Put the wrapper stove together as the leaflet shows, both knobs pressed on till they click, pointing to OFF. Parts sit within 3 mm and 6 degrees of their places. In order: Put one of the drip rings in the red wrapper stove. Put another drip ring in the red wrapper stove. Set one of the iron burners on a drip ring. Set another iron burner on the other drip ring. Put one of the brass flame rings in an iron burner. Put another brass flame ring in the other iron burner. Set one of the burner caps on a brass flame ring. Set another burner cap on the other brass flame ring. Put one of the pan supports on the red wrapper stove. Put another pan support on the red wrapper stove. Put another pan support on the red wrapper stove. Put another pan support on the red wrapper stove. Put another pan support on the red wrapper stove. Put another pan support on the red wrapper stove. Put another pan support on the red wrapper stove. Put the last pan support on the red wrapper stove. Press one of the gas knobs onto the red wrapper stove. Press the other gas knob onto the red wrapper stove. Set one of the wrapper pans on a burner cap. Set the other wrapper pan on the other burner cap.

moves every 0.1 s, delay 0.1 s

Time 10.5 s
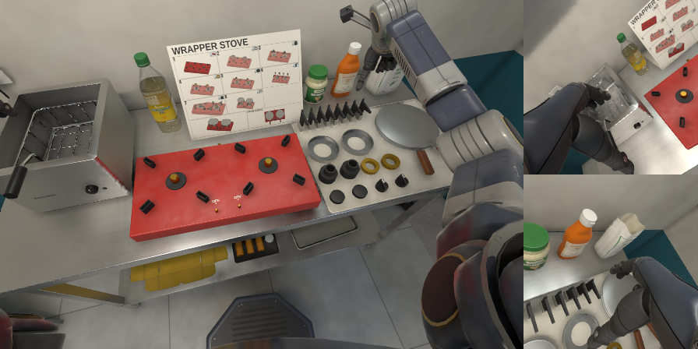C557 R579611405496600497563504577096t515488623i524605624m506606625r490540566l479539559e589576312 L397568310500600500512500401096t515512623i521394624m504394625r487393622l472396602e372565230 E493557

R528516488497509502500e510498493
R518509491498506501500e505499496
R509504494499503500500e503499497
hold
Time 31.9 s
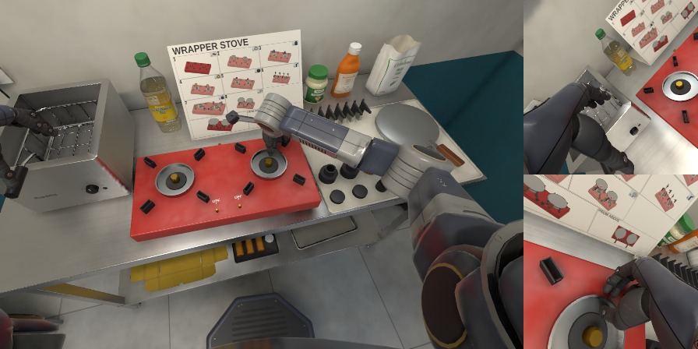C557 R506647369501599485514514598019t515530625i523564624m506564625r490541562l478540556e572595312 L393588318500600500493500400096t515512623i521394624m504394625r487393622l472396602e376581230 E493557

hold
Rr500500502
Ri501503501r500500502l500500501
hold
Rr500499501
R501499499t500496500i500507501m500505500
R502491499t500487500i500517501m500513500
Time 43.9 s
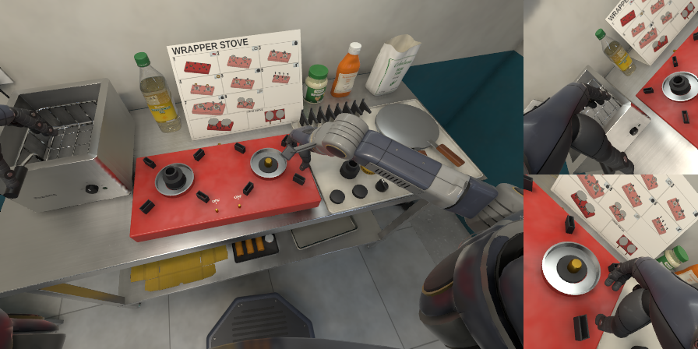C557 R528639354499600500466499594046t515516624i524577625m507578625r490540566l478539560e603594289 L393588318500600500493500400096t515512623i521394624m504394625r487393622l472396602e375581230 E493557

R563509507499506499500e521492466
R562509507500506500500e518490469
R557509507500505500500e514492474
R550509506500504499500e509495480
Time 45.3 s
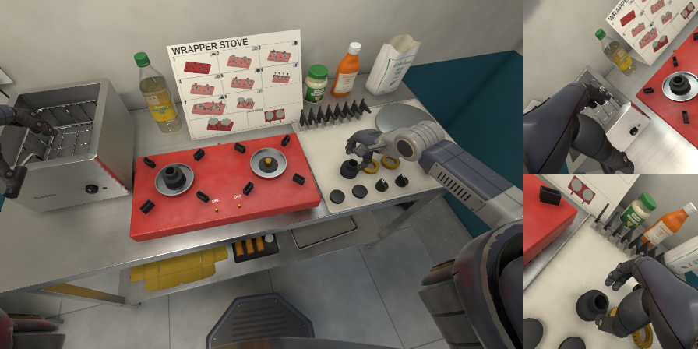C557 R570647359500600500479500598046t515516624i524577625m507578625r490540566l478539560e616589266 L393588318500600500493500400096t515512623i521394624m504394625r487393622l472396602e375581230 E493557

R499500499
hold
hold
hold
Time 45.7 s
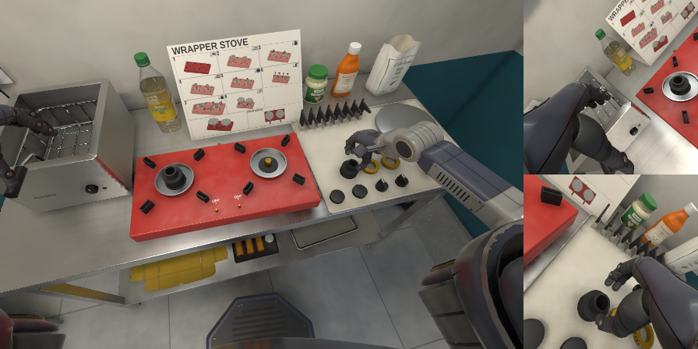C557 R569647359500600500479500598046t515516624i524577625m507578625r490540566l478539560e616590266 L393588318500600500493500400096t515512623i521394624m504394625r487393622l472396602e375581230 E493557

R501507499
R502514499499500500500t500501500i500499500
R502517499t500508499i499496499m500496499r500500499l501500499
R500514499t500501500i500499500m500499500r500500501l501500500
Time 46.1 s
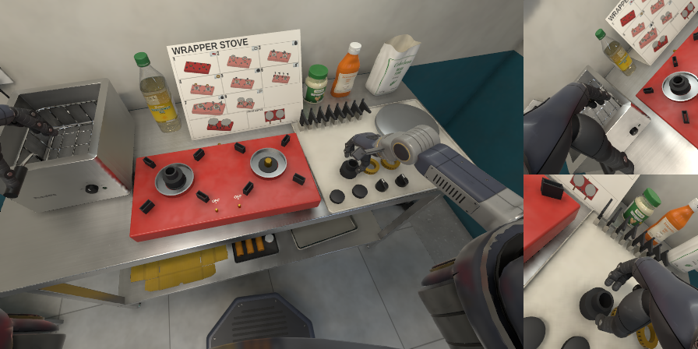C557 R570651359500600499479501598046t515517624i524577625m507578625r490540566l478539560e615591266 L393588318500600500493500400096t515512623i521394624m504394625r487393622l472396602e375581230 E493557

R500508499t500510499i499495499m500495499r500500499l500500499
Rt500497501i500501501m500501501r500500501l500500501
Ri500501500
Rt500501501i500497501m500497501
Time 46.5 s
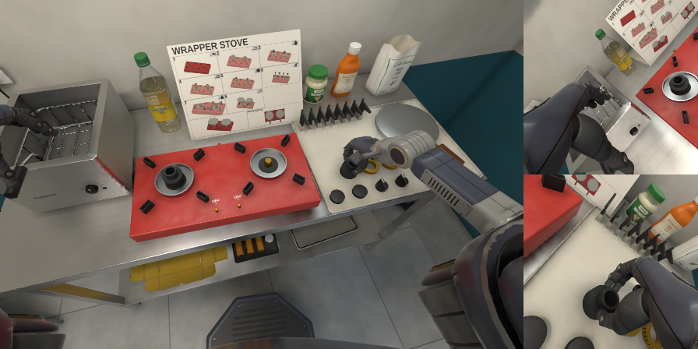C557 R570654359500600499479501598038t515521624i523574625m507575625r490540566l479539560e614593266 L393588318500600500493500400096t515512623i521394624m504394625r487393622l472396602e375581230 E493557

Rt500505500i500495500m500495500
Ri500495500m500494500
Rt500506500i500494500m500494500l500500499
Rt500505500i500494500m500494500
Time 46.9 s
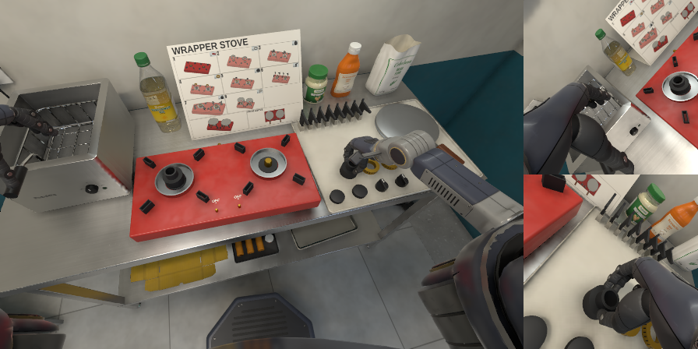C557 R570654359500600499479501598031t515524625i524570626m507570626r490540566l479539560e614593266 L393588318500600500493500400096t515512623i521394624m504394625r487393622l472396602e375581230 E493557

Rt500500499i500494500m500497500
R500500499t501513496i499494498m499493497r500500498l500500499
Rt502528491i498488496m499487495r500500497l500500497
Rt504539485i498484494m499483492l501500497
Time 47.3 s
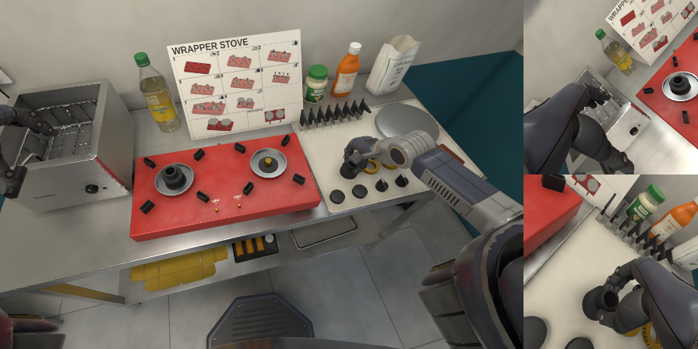C557 R570654359500600499479501598027t515524624i524567626m506567625r490540565l478539559e614593266 L393588318500600500493500400096t515512623i521394624m504394625r487393622l472396602e375581230 E493557

Rt504537485r500500497
R500498499t503530489i498486495m500486494r500500497l501501498
R500490499t502526491i498488496m500487495l501500498
R500481500r500500497l500500498
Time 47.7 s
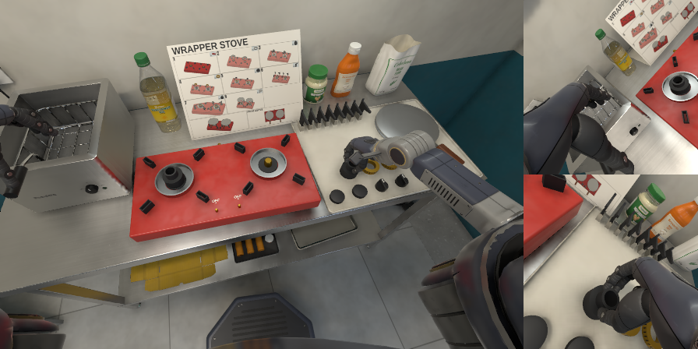C557 R570654359500600499479501598025t515526624i524567625m506567625r490540562l479540556e614593266 L393588318500600500493500400096t515512623i521394624m504394625r487393622l472396602e375581230 E493557

R500477500t502530489i498486496m499485494l500500498
R500478499t503533487i498484495m499483493r500501497l500500498
R500486498t504536485i498482494m499482492l500501498e503492502
Rr500501498l500501498e502495501
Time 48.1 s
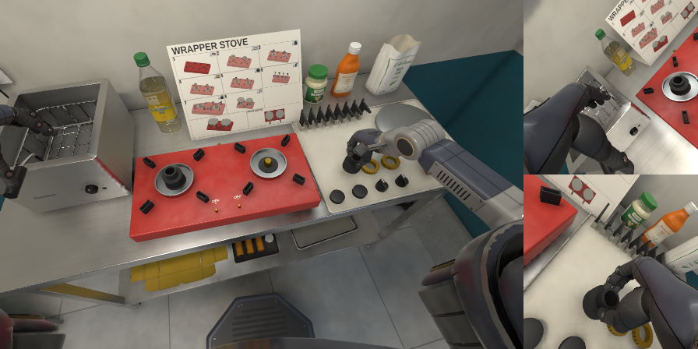C557 R570646359500600499479501598026t515526624i524567625m507567626r490540559l479540553e615590266 L393588318500600500493500400096t515512623i521394624m504394625r487393622l472396602e375581230 E493557

Rr500501498
Rl500501499
R498497499
R491495499r499501499
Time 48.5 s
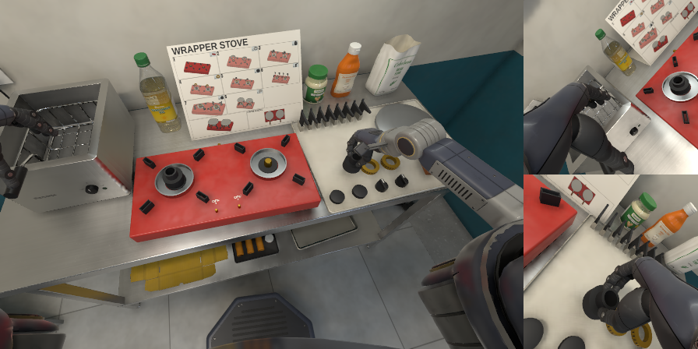C557 R570646359500600499479501598025t515527624i525567625m507567626r490541557l478541551e616589266 L393588318500600500493500400096t515512623i521394624m504394625r487393622l472396602e375581230 E493557

R482492498501499500500
R469488497501497500500
R459485497500496500500e493500523
R450483497500496500500e490499530
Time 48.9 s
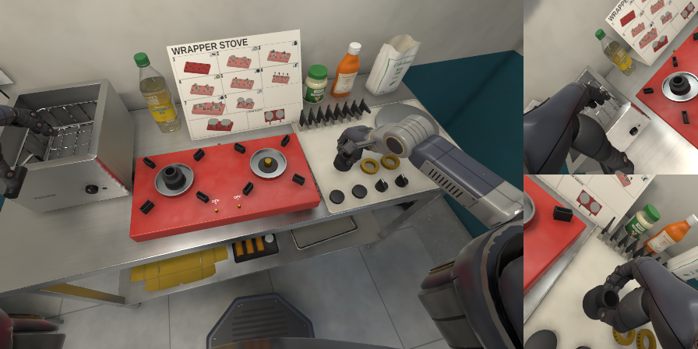C557 R562643359500600500477500597025t515527624i525567625m507567626r490542556l478542551e614590269 L393588318500600500493500400096t515512623i521394624m504394625r487393622l472396602e375581230 E493557

R446481497500496500500e486501534
R444482496500496500500e482501537
R444484495500496500500e479499539
R444485496501496500500e474498540
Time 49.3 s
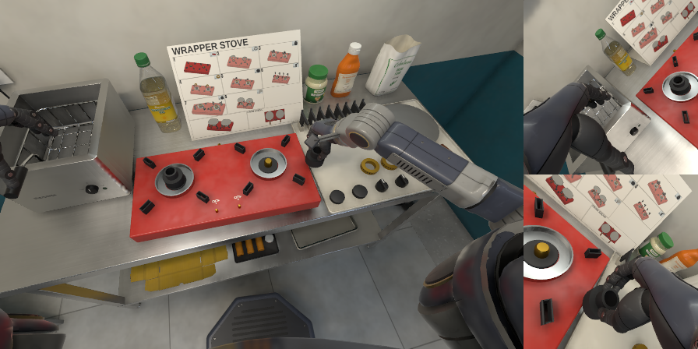C557 R539636358500600500471500596025t515527624i525567625m507567626r490542556l478542551e609590284 L393588318500600500493500400096t515512623i521394624m504394625r487393622l472396602e375581230 E493557

R445486496501496501500e470498539
R449490496500496501500e470498534
R457495497500496500500e471499528
R469498498e477501519
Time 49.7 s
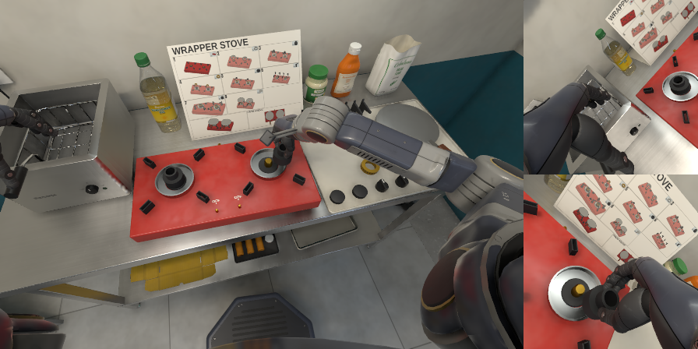C557 R512631356500600500464500593025t515527624i525567625m507567626r490542556l478542551e596590300 L393588318500600500493500400096t515512623i521394624m504394625r487393622l472396602e376581230 E493557

R481501498501499500500e485501511
R491500498e493500505
Re498499502
hold
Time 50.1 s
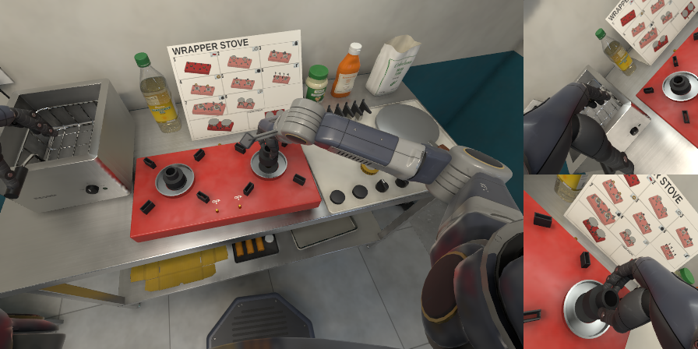C557 R504632356500600500463500593025t515527624i525567625m507567626r490542556l478542551e589590306 L393589318500600500493500400096t515512623i521394624m504394625r487393622l472396602e376581230 E493557

hold
hold
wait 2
R502498499
hold
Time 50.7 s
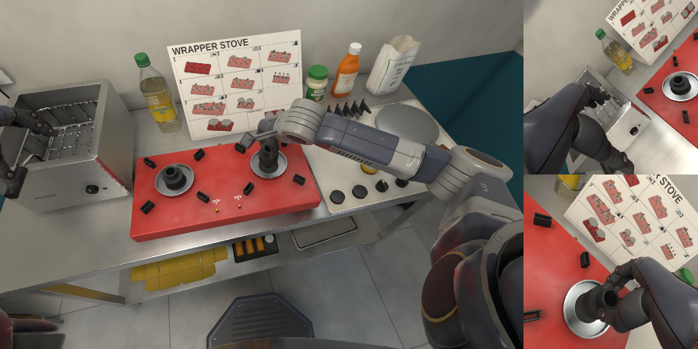C557 R504632356500600501463500593025t515527624i525567625m507567626r490542556l478542551e589590306 L393589318500600500493500400096t515512623i521394624m504394625r487393622l472396602e376581230 E493557

hold
hold
R500506498500499500500
R500514497499499501500t505536485r500501500
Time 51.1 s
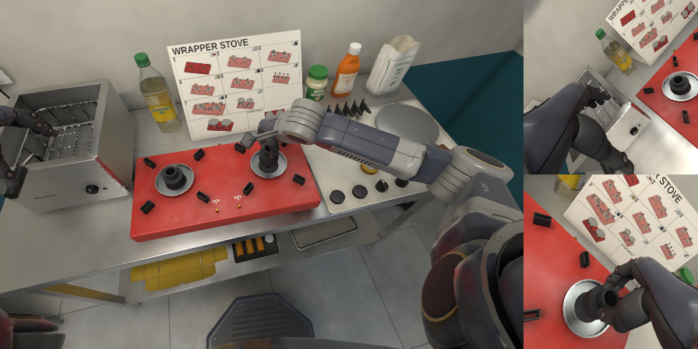C557 R504632356500600501462499593025t515527624i525567625m507567626r490542556l478542551e589590306 L393588318500600500493500400096t515512623i521394624m504394625r487393622l472396602e376581230 E493557

R501516498
R502515499500500500500t504528490i497486495m499486494
R501509498t501510498i499495499m500495499
Rt499499500i500501500m500501500r500499500
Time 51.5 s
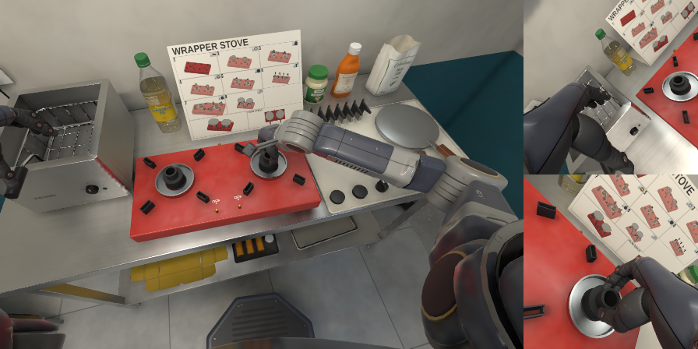C557 R504639355500600500462500592025t516526624i525567625m507567625r490543556l478542551e589594304 L393588318500600500493500400096t515512623i521394624m504394625r487393622l472396602e376581230 E493557

Rt499498500i501502500m500502500
Rt500497500i500503500m500503500
Rt500496500i500504500m500504500
Rt500492500i499508500m500508500r500499502l500499501
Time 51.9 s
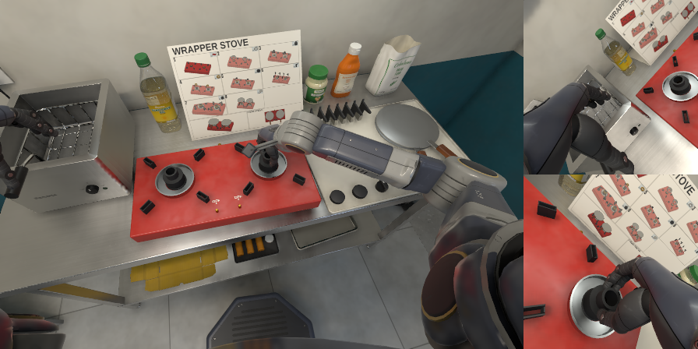C557 R504639355500600500462500592032t515524624i525570625m507570626r490542556l478542551e589594304 L393589318500600500493500400096t515512623i521394624m504394625r487393622l472396602e376581230 E493557

Rt500494500i499505500m499509500r500499506l501498505
Rm499508499r500499506l500499504
Rm499503499l500499503
Rt500501500m500498500r500500502l500500502
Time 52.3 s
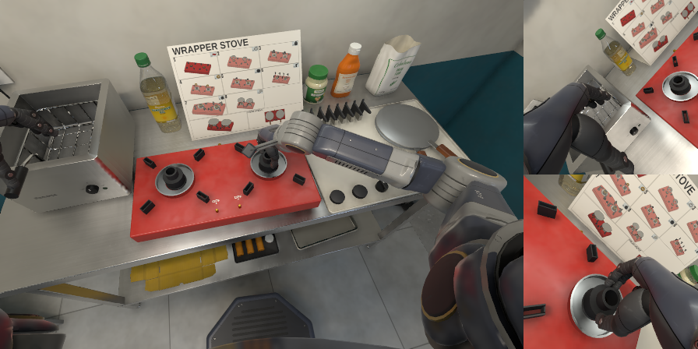C557 R504639355500600500462500592045t515517624i524576626m506580625r490541562l478540555e589594304 L393589318500600500493500400096t515512623i521394624m504394625r487393622l472396602e376581230 E493557

Rt500501500m500496501r500500502
Rr500500502l501500502
Rm500498500r500500502
Rr500500502l500500502
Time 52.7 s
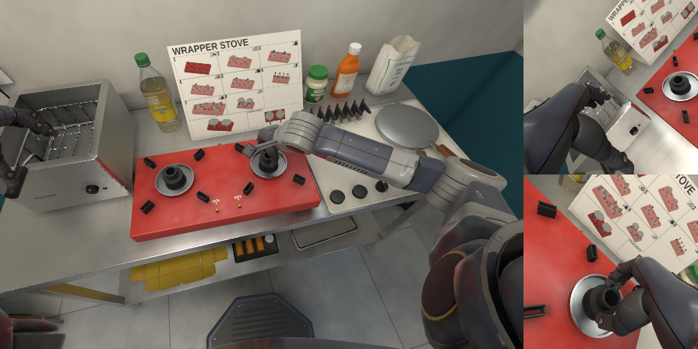C557 R504639355500600500462500592043t515518624i524576625m506576626r490540565l479540558e589594304 L393588318500600500493500400096t515512623i521394624m504394625r487393622l472396602e376581230 E493557

R501498499t500496500i500504500m500504500
R502489499t500487500i500512500m500512500
R504480500t500486500i500514500m500514500e503489506
R512477500500502500500l501499501e509487503
R523479501500504500500e514490495
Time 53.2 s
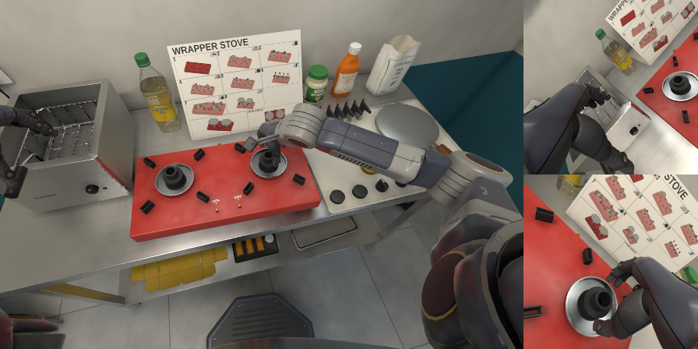C557 R505633356500600500462500593067t515506625i524588626m506588626r490540566l478540559e590591305 L393588318500600500493500400096t515512623i521394624m504394625r487393622l472396602e376581230 E493557

R538492502500507500500e522497483
R550507504500509500500e527504472
R556515504500510500500e527507465
R559518505500510500500e524507463
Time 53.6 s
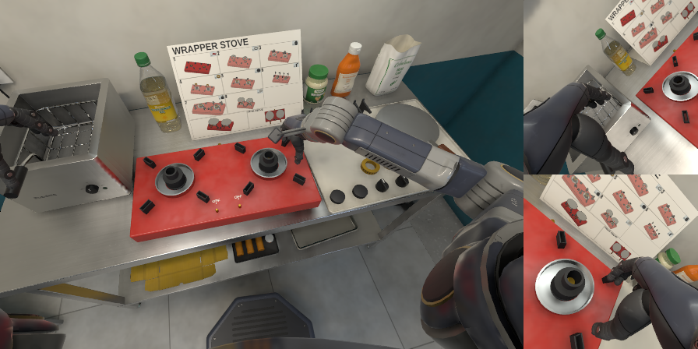C557 R523632358500600500473500596072t515504624i524590626m506590626r490540566l479539560e599590298 L393588318500600500493500400096t515512623i521394624m504394625r487393622l472396602e376581230 E493557

R559519505500510500500e521506463
R559519505500511500500e518504465
R559519505500511500500e514504467
R559518505500510500500e511503470
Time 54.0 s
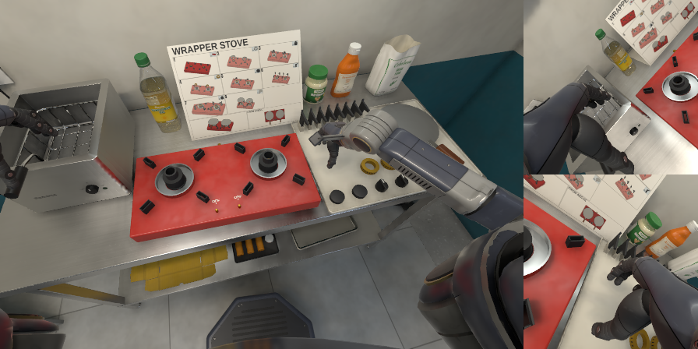C557 R549641360499600500489500599072t515504624i524590626m506590626r490540566l479539560e609593281 L393588318500600500493500400096t515512623i521394624m504394625r487393622l472396602e375581230 E493557

R559518505500510499500e509501474
R558518504500511499500e506501479
R552518504500510500500e504502483
R545517504501508500500e502502488
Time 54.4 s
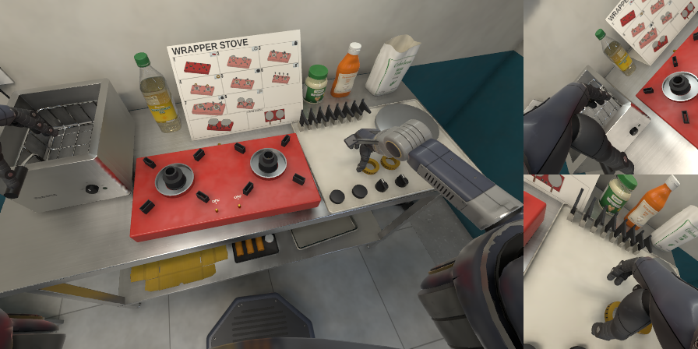C557 R572648363500600500503500600072t515504624i524590626m506590626r490540566l479539560e613594269 L393588318500600500493500400096t515512623i521394624m504394625r487393622l472396602e375581230 E493557

R533515502501506499500e500502493
R520511501500504500500
R510505500500502500500
hold
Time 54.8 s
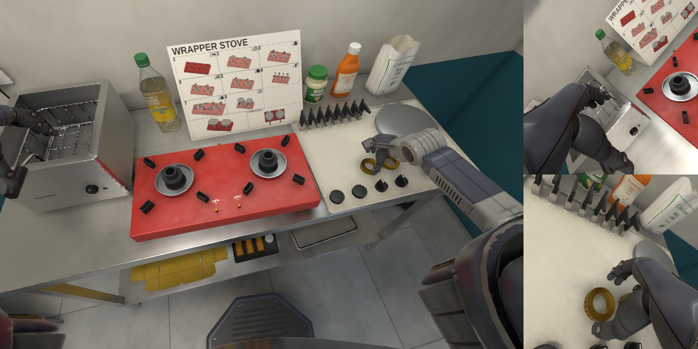C557 R588656364499600500513500599072t515504624i524590626m506590626r490540566l479539560e613595265 L393588318500600500493500400096t515512623i521394624m504394625r487393622l472396602e375581230 E493557

hold
hold
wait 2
R499500499
hold
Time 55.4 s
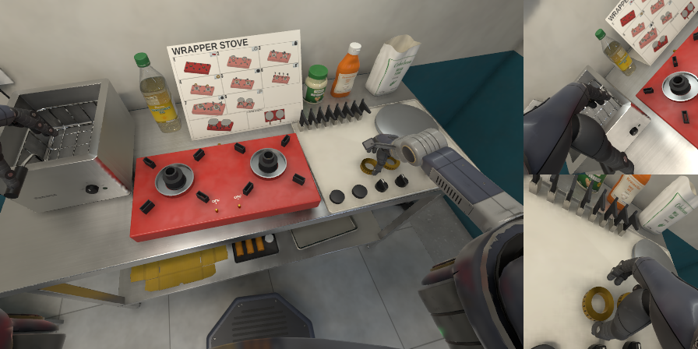C557 R588656364500600500513500599072t515504624i524590626m506590626r490540566l479539560e613595265 L393588318500600500493500400096t515512623i521394624m504394625r487393622l472396602e375581230 E493557

hold
hold
R500505499
R500511499
R500513499t500506500i500498500m500497500l500500499
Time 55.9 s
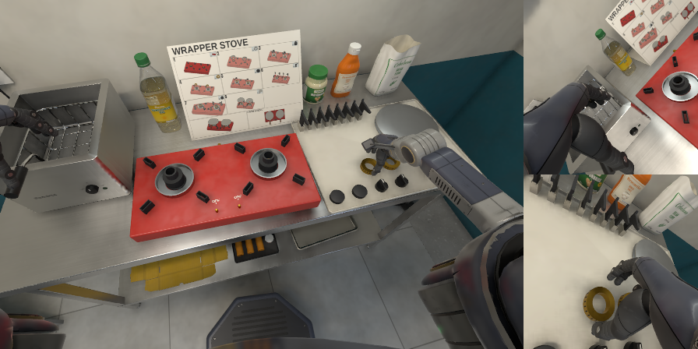C557 R588657364500600500513500599072t515504624i524590626m506590626r490540566l479539560e613595265 L393588318500600500493500400096t515512623i521394624m504394625r487393622l472396602e375581230 E493557

R500511499t500502500m500498500l500501500
R500507498t500507500i500497500m500496499r500500499l500500499
Rt500498500i500499500m500499500r500499500l500500501
R501499499r500500501
